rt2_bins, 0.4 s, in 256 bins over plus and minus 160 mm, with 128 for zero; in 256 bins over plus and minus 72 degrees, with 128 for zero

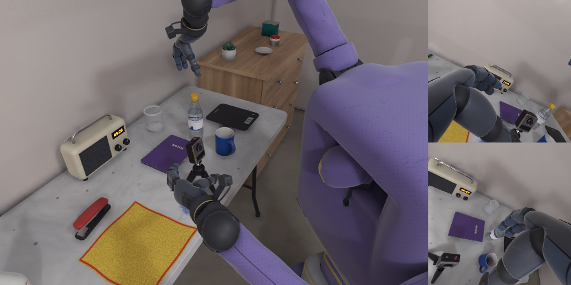R 450 -414 462, -15 13 -98, 25 -95 -17, 83, tips 17 -11 104, 26 92 107, 7 92 107. L 495 -148 310, -45 -84 -30, -88 47 1, 83, tips 17 11 104, 26 -92 107, 7 -92 107. Camera 591 376 812, -21 -77 -61, -97 26 0

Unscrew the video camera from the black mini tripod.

0 128 128 100 128 128 128 0 128 128 128 128 128 128 128 128 128 128 128 99 128 128 128 0 128 128 128 128 128 128 128 128 128
